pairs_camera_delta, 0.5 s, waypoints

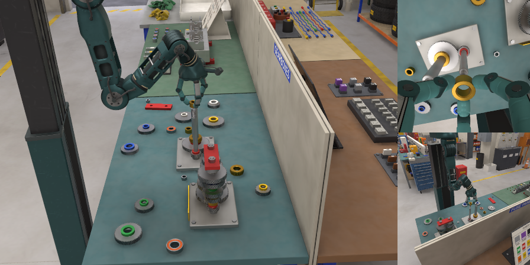R -17 -109 1510, 3 86 50, -69 38 -62, 27, tips 0 -22 151, 19 11 151, -19 11 152. Base. Camera 914, -4 -87 -50

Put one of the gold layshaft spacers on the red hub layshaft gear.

position x=+3 y=+67 z=+38 rotation rx=+6.5 ry=-1.2 rz=+1.2 grip=-15 thumb thumb_x=+0 thumb_y=+7 thumb_z=-3 index index_x=-8 index_y=-5 index_z=-4 middle middle_x=+9 middle_y=-7 middle_z=-5 | base forward=+0 left=+0 turn_left=+0.0
